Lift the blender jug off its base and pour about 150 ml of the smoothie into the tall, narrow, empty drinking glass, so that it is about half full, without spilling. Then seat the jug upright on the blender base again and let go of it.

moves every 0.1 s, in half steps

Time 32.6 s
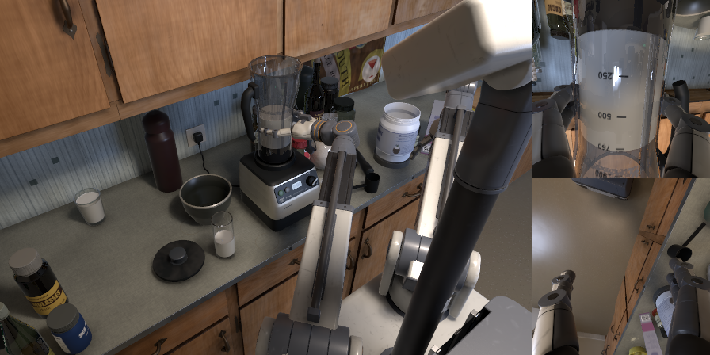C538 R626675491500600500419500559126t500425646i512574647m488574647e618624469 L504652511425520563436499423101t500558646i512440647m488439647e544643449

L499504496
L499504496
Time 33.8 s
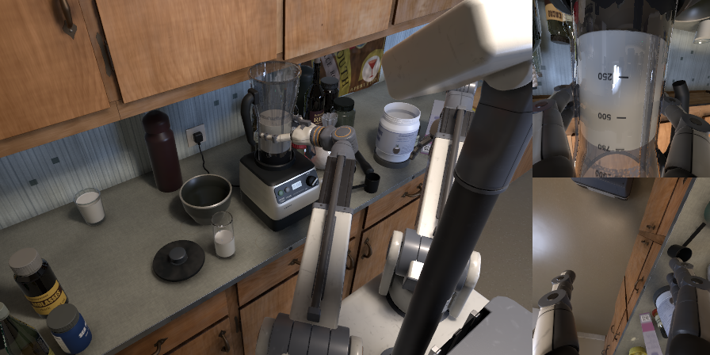C538 R626675491500600500419500559126t500425646i512574647m488574647e618624469 L504656511425520563436499423101t500557646i512440647m488439647e543647449

hold
hold
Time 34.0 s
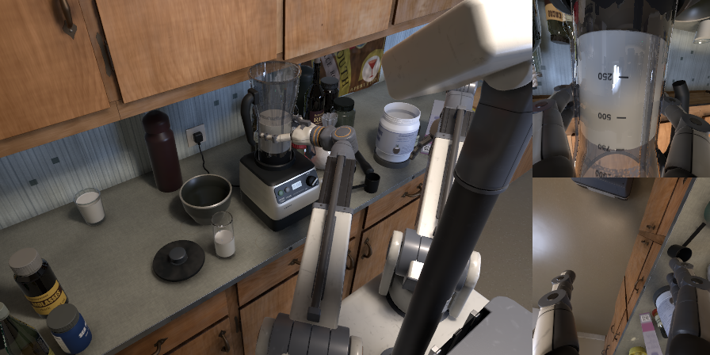C538 R626675491500600500419500559126t500425646i512574647m488574647e618624469 L504656511425520563436499423101t500557646i512440647m488439647e543647448

hold
hold
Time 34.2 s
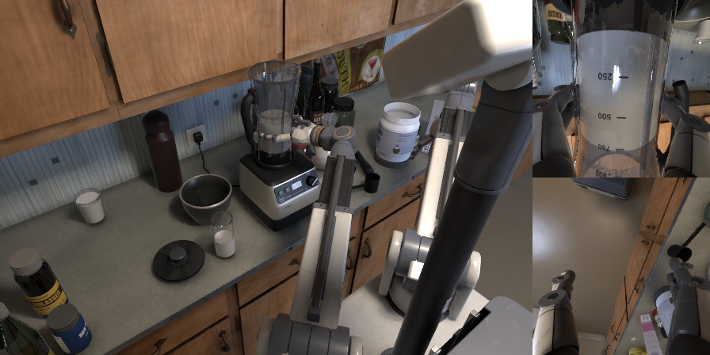C538 R626675491500600500419500559126t500425646i512574647m488574647e618624469 L504656511425520563436499423101t500557646i512440647m488439647e543647448

hold
hold
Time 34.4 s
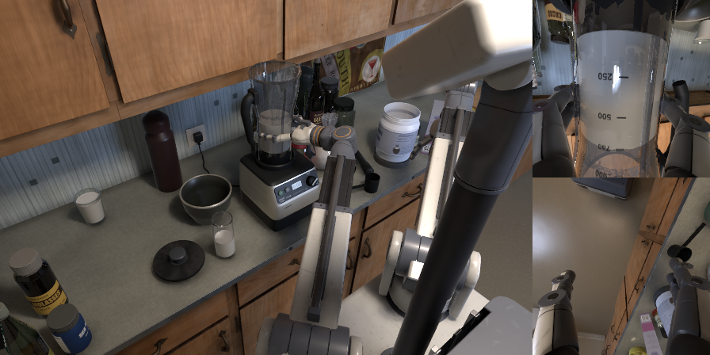C538 R626675491500600500419500559126t500425646i512574647m488574647e618624469 L504656511425520563436499423101t500557646i512440647m488439647e543647448

hold
hold
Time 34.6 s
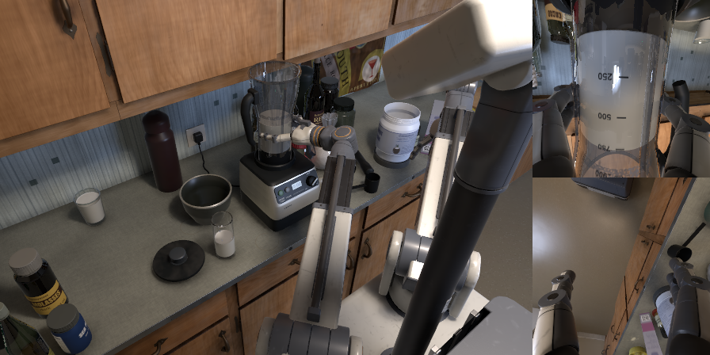C538 R626675491500600500419500559126t500425646i512574647m488574647e618624469 L504656511425520563436499423101t500557646i512440647m488439647e543647449

L499496496t500485501i500512501m500512501
L501498496t500499500i500501500m500501500
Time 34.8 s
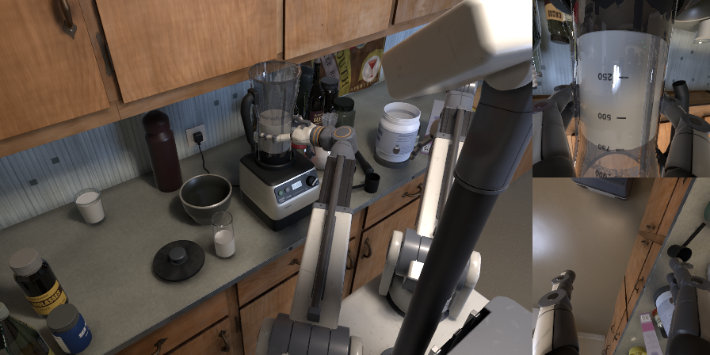C538 R626675491500600500419500559126t500425646i512574647m488574647e618624469 L504656511425519563436499423102t500558646i512439647m488439646e543647448

L501498496501500498500t500501500i500499500m500499500
Lt500502500i500498500m500498500
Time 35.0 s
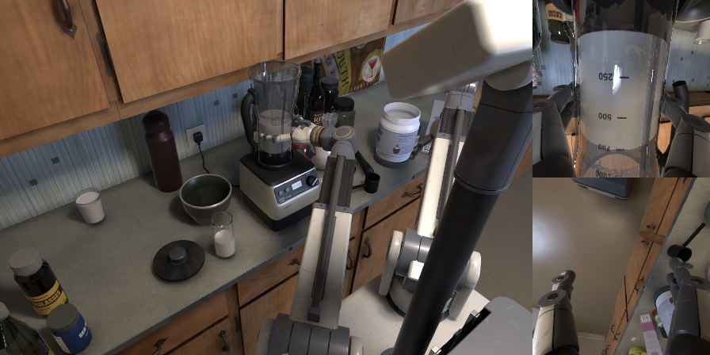C538 R626675491500600500419500559126t500425646i512574647m488574647e618624469 L504656511425520563436500423105t500560646i512438646m488438646e543647449

Lt500503500i500496500m500496500
Lt500507500i500493500m500493500
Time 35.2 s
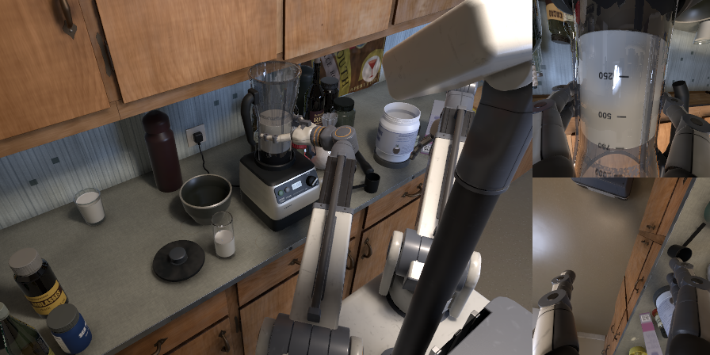C538 R626675491500600500419500559126t500425646i512574647m488574647e618624469 L504656511425520563436500423109t500562646i512436646m488435646e543647448

Lt500509500i500492500m500492500
Lt500509499i500495500m500496500
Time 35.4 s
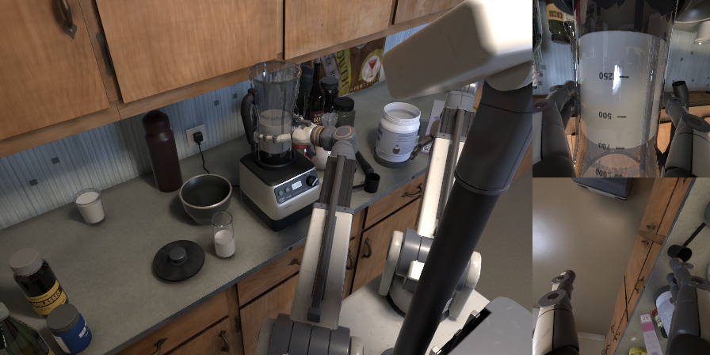C538 R626675491500600500419500559126t500425646i512574647m488574647e618624469 L504656511425520563436500423121t500568646i512430646m488430646e544647448

hold
hold
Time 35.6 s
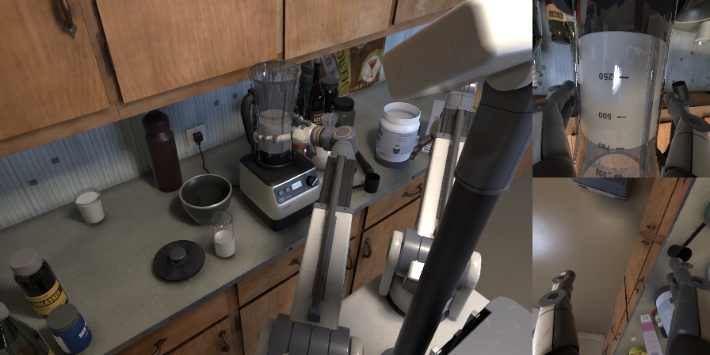C538 R626675491500600500419500559126t500425646i512574647m488574647e618624469 L504656511425520563436500423124t500571645i512430646m488430646e544647448

Lt500501500
hold
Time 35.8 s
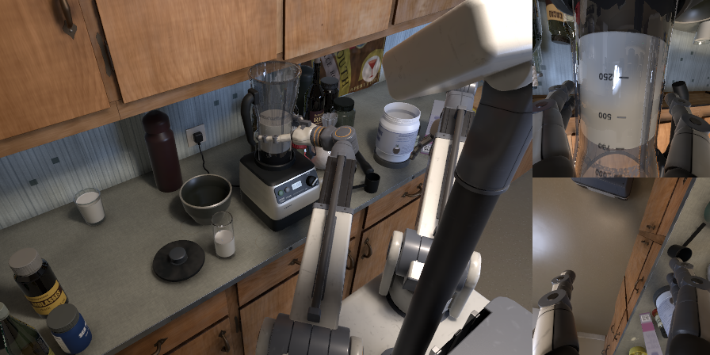C538 R626675491500600500419500559126t500425646i512574647m488574647e618624469 L504656511425520563436500423125t500572645i512430646m488430646e544647448

L502496494m500499500
L509496488
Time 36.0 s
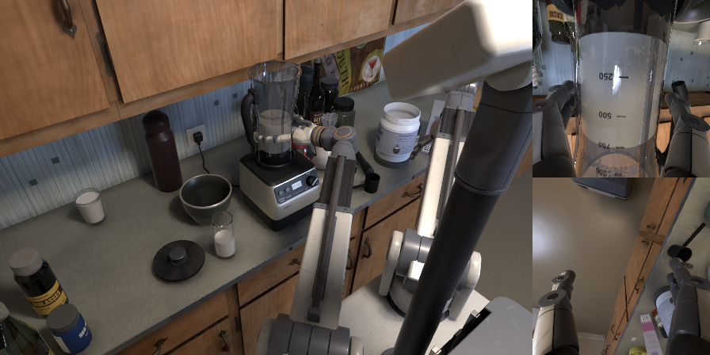C538 R626675491500600500419500559126t500425646i512574647m488574647e618624469 L505656511425520563436500423125t500572645i512430646m488429646e544647448

L520496480
L532496469
